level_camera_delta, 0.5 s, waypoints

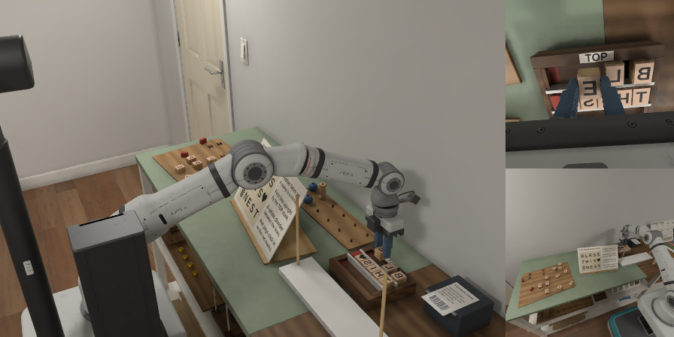R 313 890 1193, 1 100 0, 39 -1 -92, 27. Base. Camera 978, -2 46 89, 100 5 0

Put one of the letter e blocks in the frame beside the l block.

R498508502500500500473 B500500500
